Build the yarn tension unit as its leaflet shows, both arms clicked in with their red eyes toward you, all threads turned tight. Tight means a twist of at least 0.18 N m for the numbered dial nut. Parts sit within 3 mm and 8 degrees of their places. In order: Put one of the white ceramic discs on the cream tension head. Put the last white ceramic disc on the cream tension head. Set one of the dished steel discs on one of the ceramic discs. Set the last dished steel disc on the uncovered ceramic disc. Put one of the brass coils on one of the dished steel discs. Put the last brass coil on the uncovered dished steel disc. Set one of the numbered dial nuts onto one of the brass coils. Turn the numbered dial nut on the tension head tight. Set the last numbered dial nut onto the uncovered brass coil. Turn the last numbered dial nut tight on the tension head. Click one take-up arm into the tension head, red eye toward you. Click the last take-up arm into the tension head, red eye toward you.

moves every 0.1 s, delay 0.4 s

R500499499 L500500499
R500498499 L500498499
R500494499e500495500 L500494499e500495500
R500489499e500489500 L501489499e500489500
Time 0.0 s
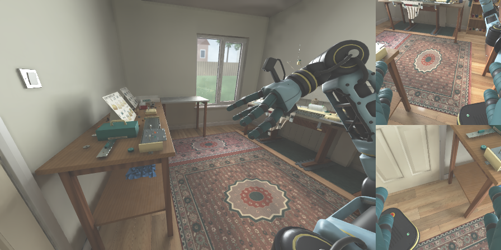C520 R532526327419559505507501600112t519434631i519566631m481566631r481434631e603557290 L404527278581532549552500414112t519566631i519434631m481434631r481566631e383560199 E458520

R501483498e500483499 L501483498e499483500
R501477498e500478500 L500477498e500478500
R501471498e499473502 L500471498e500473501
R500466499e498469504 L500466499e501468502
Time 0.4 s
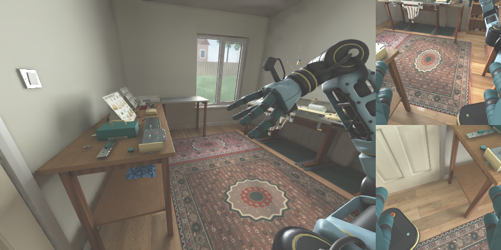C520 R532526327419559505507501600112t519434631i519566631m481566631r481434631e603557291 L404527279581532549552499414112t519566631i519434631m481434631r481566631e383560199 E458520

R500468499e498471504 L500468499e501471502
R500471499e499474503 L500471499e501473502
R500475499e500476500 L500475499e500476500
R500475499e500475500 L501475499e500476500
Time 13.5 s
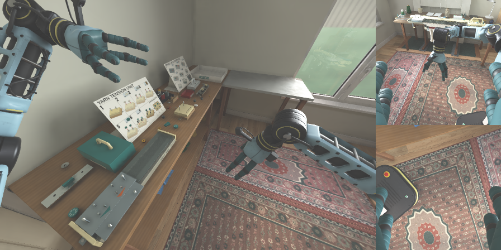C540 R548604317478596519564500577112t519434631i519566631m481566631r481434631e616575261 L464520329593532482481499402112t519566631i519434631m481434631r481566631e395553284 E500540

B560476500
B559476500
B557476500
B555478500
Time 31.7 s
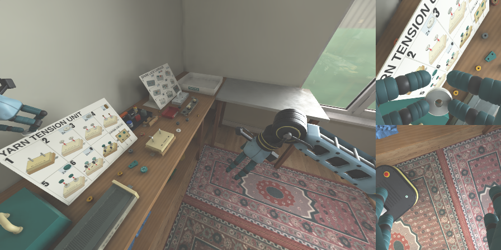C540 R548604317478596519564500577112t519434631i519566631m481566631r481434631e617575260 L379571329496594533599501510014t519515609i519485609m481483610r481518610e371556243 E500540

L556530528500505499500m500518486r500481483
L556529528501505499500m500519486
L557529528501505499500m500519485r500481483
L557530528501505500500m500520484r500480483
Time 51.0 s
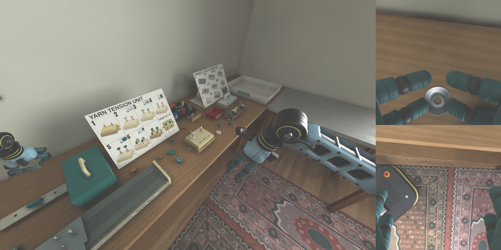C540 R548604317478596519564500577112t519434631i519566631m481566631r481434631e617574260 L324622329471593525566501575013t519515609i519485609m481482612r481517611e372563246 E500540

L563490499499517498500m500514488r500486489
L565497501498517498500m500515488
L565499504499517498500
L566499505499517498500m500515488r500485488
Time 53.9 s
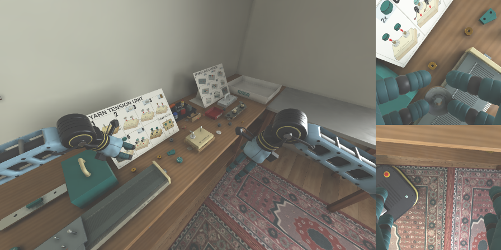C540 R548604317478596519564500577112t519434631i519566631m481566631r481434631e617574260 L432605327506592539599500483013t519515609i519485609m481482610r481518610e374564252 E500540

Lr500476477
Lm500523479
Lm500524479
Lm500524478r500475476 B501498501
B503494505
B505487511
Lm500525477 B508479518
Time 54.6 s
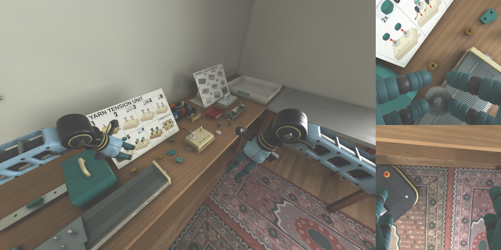C540 R548604317478596519564500577112t519434631i519566631m481566631r481434631e617574260 L432605327506592539599500483013t519515609i519485609m481482610r481518610e373564252 E500540

B512472523
L503500499m500525476 B515466528
B517460534
B520454539
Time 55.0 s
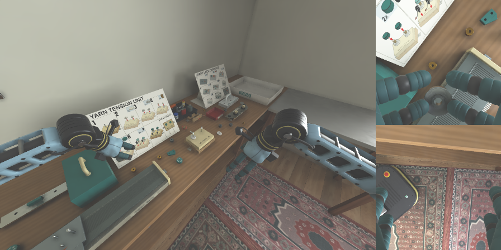C540 R548604317478596519564500577112t519434631i519566631m481566631r481434631e617574259 L432605327507592539599500483013t519515609i519485609m481482610r481518610e373564253 E500540

B523449543
B525445546
B527441550
B529438553
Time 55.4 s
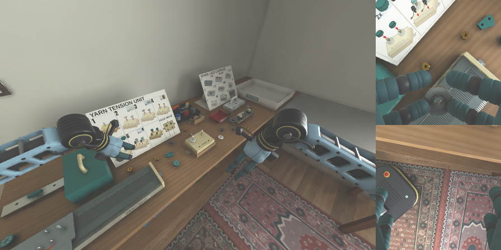C540 R548604317478596519564500577112t519434631i519566631m481566631r481434631e615574258 L432605327507592539599500483013t519515609i519485609m481482610r481518610e372564253 E500540

B530435555
B530433556
B531432557
B531433558
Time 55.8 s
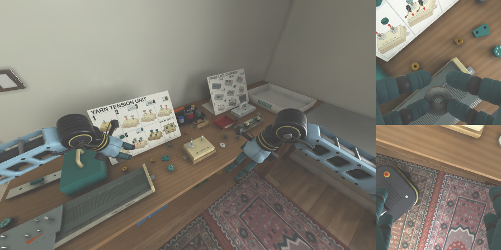C540 R548604318478596519564500577112t519434631i519566631m481566631r481434631e617574261 L432605327506592539599500483013t519515609i519485609m481482610r481518610e374564253 E500540

B531433557
B530434556
B529436554
B528440551
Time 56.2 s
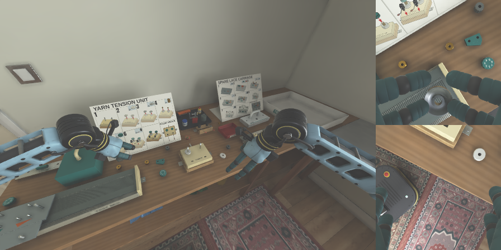C540 R548604317478596519564500577112t519434631i519566631m481566631r481434631e616574261 L431605327506592539599500483013t519515609i519485609m481482610r481518610e373564253 E500540

B526443548
B524446544
B521451541
B519457537
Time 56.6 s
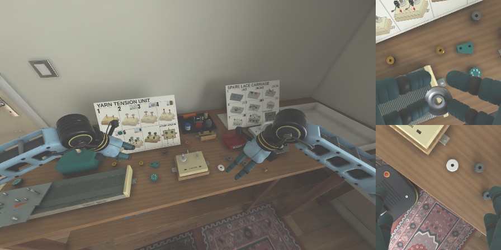C540 R547604317478596519564500577112t519434631i519566631m481566631r481434631e614574258 L431605327506592539599500483013t519515609i519485609m481482610r481518610e371564253 E500540

B516463532
B513469526
B510476520
L498501499 B508483514
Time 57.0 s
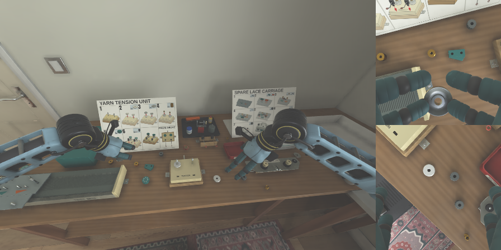C540 R547604317478596519564500577112t519434631i519566631m481566631r481434631e614574258 L431605326506592539599500483013t519515609i519485609m481482610r481518610e371564252 E500540

B505490508
hold
hold
hold
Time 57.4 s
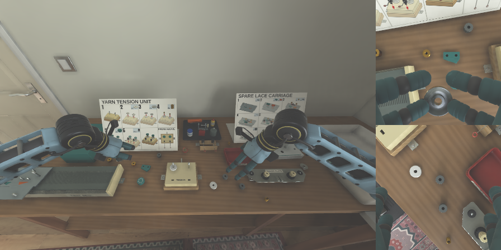C540 R547604317478596519564500577112t519434631i519566631m481566631r481434631e615574260 L431605327506592539599500483013t519515609i519485609m481482610r481518610e372564252 E500540

hold
hold
R488504499500498500500t500503500i500497500m500497500r500503500
R473507498500496500500t500512500i500488500m500488500r500512500
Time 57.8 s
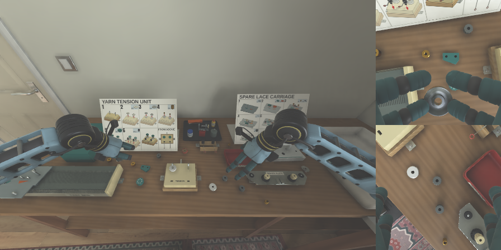C540 R548604317478596519564500577112t519434631i519566631m481566631r481434631e617574260 L432605327506592539599500483013t519515609i519485609m481482610r481518610e374564252 E500540

R458514497500494500500t500512500r500512500
R452523497500493500500t500511500i500489500m500489500r500511500
R453535497500492501500t500511500i500489500m500489500r500511500
R460544497500491501500t500511496i500489498m500489498r500511498
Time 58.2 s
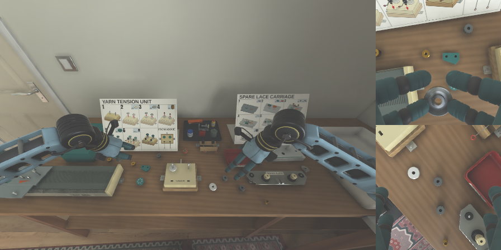C540 R542605317477596518562500579101t519442632i519559632m481559632r481441632e614576263 L431605327506592539599500483013t519515609i519485609m481482610r481518610e373564252 E500540

R470551497501492501500t500511490i500489493m500489493r500511493
R478553498501494501500t500517482i500488486m500488486r500513486
R485548498i500484483m500484483r500516483
R489539498t500504500i500490498m500490498r500510498
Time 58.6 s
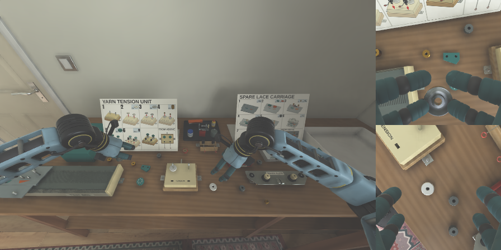C540 R527617316476596515554500584073t519456629i519546631m481546631r481454631e606584271 L432605327506592539599500483013t519515609i519485609m481482610r481518610e374564252 E500540

R494525498t500501499i500497496m500497496r500503496
Rt500504497i500497498m500497498r500503498
Rt500513491i500484491m500484491r500516491
Rt500500498i500498496m500498496r500501496
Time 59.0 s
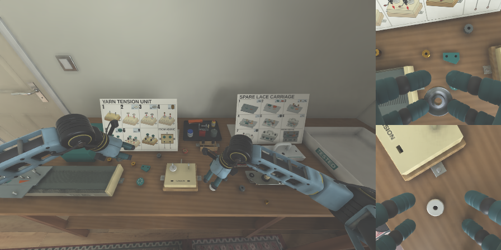C540 R522631316475596514551500586045t519470616i519531618m481531618r481469618e602591271 L432605327506592539599500483013t519515609i519485609m481482610r481518610e374564252 E500540

R501501499500499500500t500504497i500491495m500491495r500508495
Rt500495501i500506499m500506499r500494499
hold
Rt500496501
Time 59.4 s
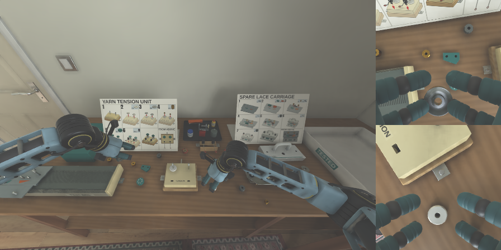C540 R521634316474596515551500586029t519477611i519522614m481522614r481478614e601592271 L432605327506592539599500483013t519515609i519485609m481482610r481518610e374564252 E500540

hold
Ri500501500m500501500
hold
R501502500
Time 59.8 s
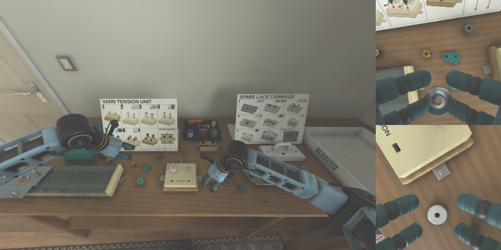C540 R521634316474596514550500587038t519473612i519527612m481527612r481473612e601592271 L432605327506592539599500483013t519515609i519485609m481482610r481518610e374564252 E500540

hold
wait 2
R502512498500507500500
R503523497500514500500
R504532496501516500500
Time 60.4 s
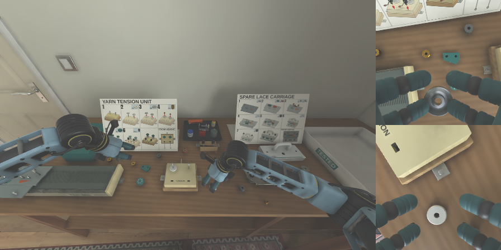C540 R521635316474596514550500587040t519472612i519528612m481528612r481472612e601592271 L432605327506592539599500483013t519515609i519485609m481482610r481518610e374564252 E500540

R503533497501513500500
R502529498
R501523498
R501514499
hold
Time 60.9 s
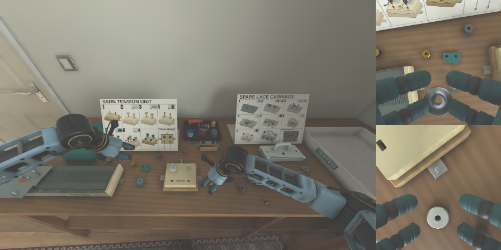C540 R522643315477596518563500578040t519472612i519528612m481528612r481472612e601595268 L432605327506592539599500483013t519515609i519485609m481482610r481518610e374564252 E500540

hold
hold
hold
Rt500509497i500491497m500491497r500509497
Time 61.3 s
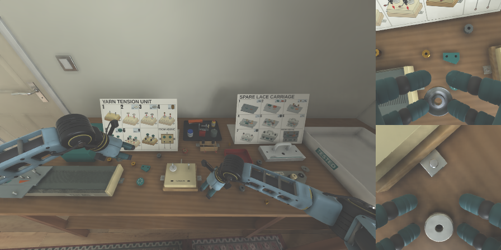C540 R522649315478596519565500576040t519472612i519528612m481528612r481472612e601596267 L432605327506592539599500483013t519515609i519485609m481482610r481518610e374564252 E500540

hold
Rt500508497i500492497m500492497r500509497
Rt500506499i500493498m500498498r500502498
Rt500502499i500497498m500496498r500504498
Rt500505496i500491494m500488493r500511493
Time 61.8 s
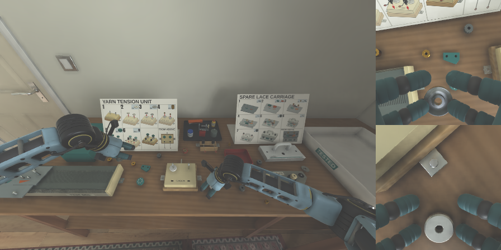C540 R522649315478596519565500576027t519479610i519522611m481523611r481478610e601597267 L432605327506592539599500483013t519515609i519485609m481482610r481518610e374564252 E500540

Rt500508493i500486489m500482487r500518487
Rt500505496i500491493m500486491r500513491
Rt500504498i500495498m500487493r500513493
Rm500487492r500514492
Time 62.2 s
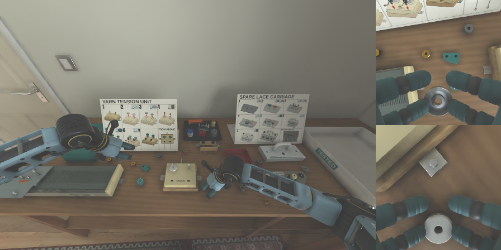C540 R522649315478596519565500576016t519484608i519516608m481520609r481480609e601597267 L432605327506592539599500483013t519515609i519485609m481482610r481518610e374564252 E500540

Ri500500503m500487493r500513493
Rt500495503i500509507m500496501r500504501
Rt500495504
Ri500507505m500495501r500505501
hold
Rm500494500r500506500
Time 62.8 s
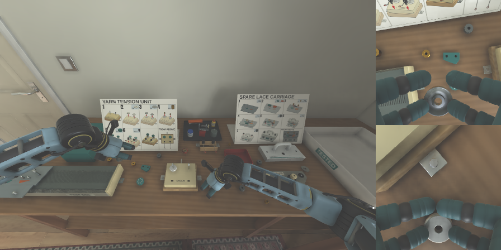C540 R522649315478596519565500576001t519490605i519507603m481518608r481482608e601596267 L432605327506592539599500483013t519515609i519485609m481482610r481518610e374564252 E500540

R500499500m500493499r500506499
R500490500m500493498r500507498
R500476500
R500460499m500492496r500508496
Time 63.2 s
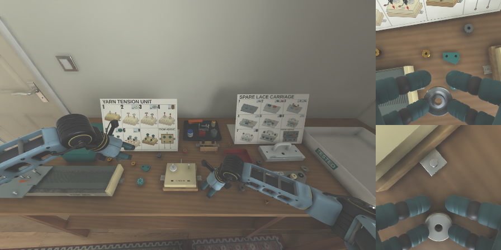C540 R522648316478596519565500576013t519485609i519515609m481518611r481482611e601596267 L432605327506592539599500483013t519515609i519485609m481482610r481518610e374564252 E500540

R500449498500498500500m500492495
R500442499500494499500r500509495
R499440500500490499500m500491494r500509494
R497439502499487500500
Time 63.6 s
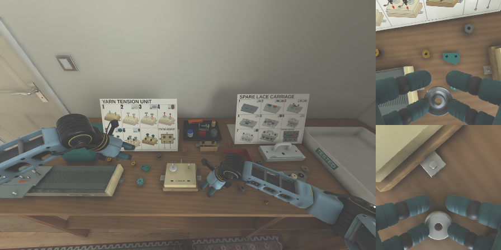C540 R522643315478596519565500576014t519485609i519515609m481518612r481482612e602594268 L432605327506592539599500483013t519515609i519485609m481482610r481518610e374564252 E500540

R489445507499486500500m500490493r500510493
R478454514499486500500m500490492
R467473521500487500500r500510492
R461496525500487500500m500489491r500511491
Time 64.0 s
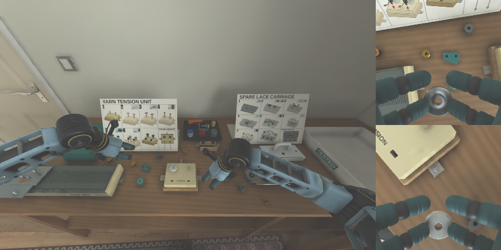C540 R522621316476596517557499582014t519485609i519515609m481517612r481482612e602588273 L432605327506592539599500483013t519515609i519485609m481482610r481518610e374564252 E500540

R463514523500489500500
R471523519501490500500m500489491r500512491
R482521511501494501500m500488491r500512491
R491513505m500488491r500513490e490506502
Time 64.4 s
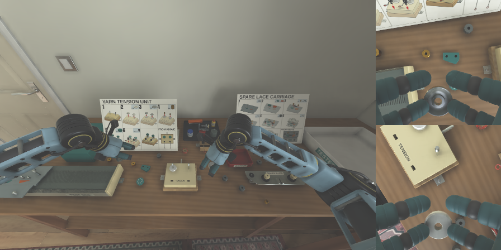C540 R514609321474596513545500589014t519485609i519515609m481517611r481482611e592584284 L432605327506592539599500483013t519515609i519485609m481482610r481518610e374564252 E500540

R498506501501499501500m500487491
Rm500487490
Rr500514489
Rm500486490
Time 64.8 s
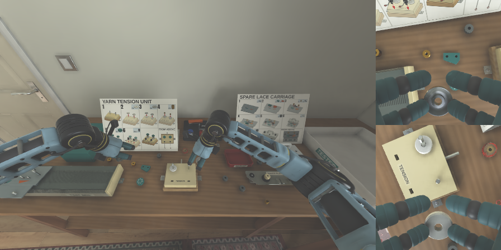C540 R504616327473596510535500594014t519485609i519515609m481518610r481482611e584586287 L432605326506592539599500483013t519515609i519485609m481482610r481518610e374564252 E500540

R496503501m500486489r500514488
R488506503m500485489r500515488
R479511506
R474516508m500484488
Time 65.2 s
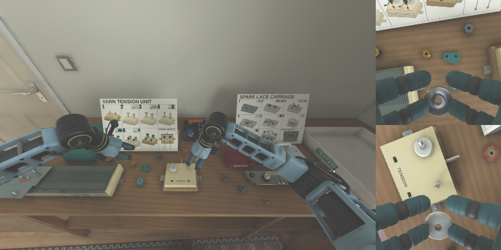C540 R504616327473596510535500594014t519485609i519515609m481518610r481482610e584587287 L432605327506592539599500483013t519515609i519485609m481482610r481518610e374564252 E500540

R476519507r500516488
R484519505r500516487
R492516502m500483487r500517487
R498512500
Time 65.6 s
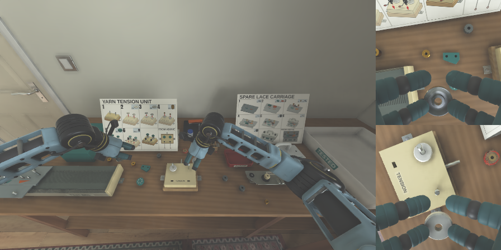C540 R498619329473596510535500594014t519485609i519515609m481518610r481482610e579587289 L432605327506592539599500483013t519515609i519485609m481482610r481518610e374564252 E500540

R500510499r500517486
R501508499m500482486r500518486
R501510500
R501513499m500481485r500518485
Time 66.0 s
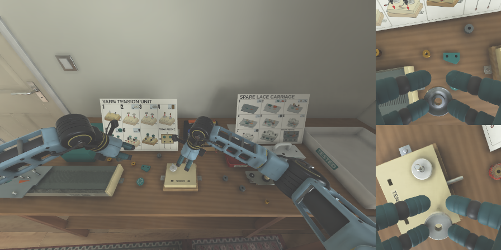C540 R494625331473596510535500594014t519485609i519515609m481518610r481482610e575589289 L432605326506592539599500483013t519515609i519485609m481482610r481518610e374564252 E500540

R501517499r500519485
R501521499
R501521499m500480484r500520484
R501519499
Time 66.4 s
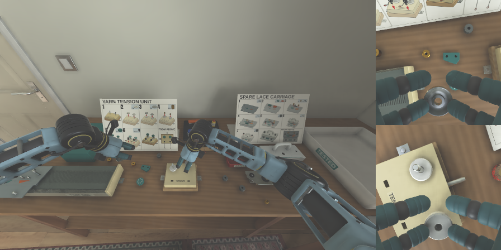C540 R494628331473596510535500594014t519485609i519515609m481518610r481482610e575590289 L432605327506592539599500483013t519515609i519485609m481482610r481518610e374564252 E500540

R501513499
Rm500479483r500521483
R501503499
Rm500479482r500521482
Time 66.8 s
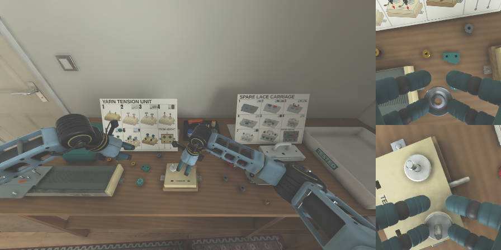C540 R494634331473596510535500594014t519485609i519515609m481518610r481482610e575592288 L432605327506592539599500483013t519515609i519485609m481482610r481518610e374564252 E500540

Rm500478482
Rr500522482
Rt500489501i500511501m500487486r500513486
Rt500487503i500513503m500489490r500511490
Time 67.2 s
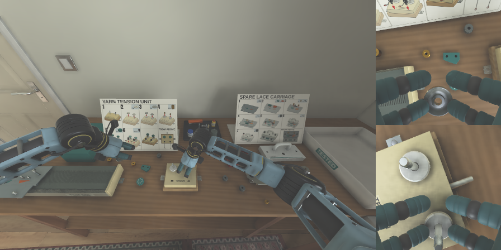C540 R494637331473596510535500594014t519485609i519515609m481518610r481482610e575593287 L432605327506592539599500483013t519515609i519485609m481482610r481518610e374564252 E500540

Rm500491491r500509491
Ri500506502m500492494r500507494
Rm500494495r500506495
Rm500496496r500504496
Rm500497497r500502498
Rm500499499r500501500
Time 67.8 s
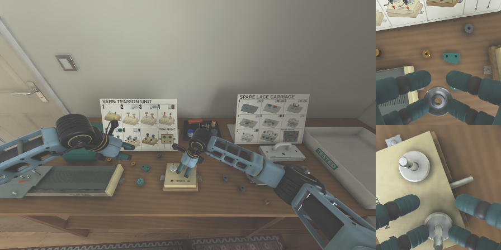C540 R494637331473596510535500594037t519473612i519526612m481518608r481482608e575593287 L432605327506592539599500483013t519515609i519485609m481482610r481518610e374564252 E500540

Rm500501500r500499501
Rm500503502r500497502
Rm500506503r500494503
Rm500508504r500492504
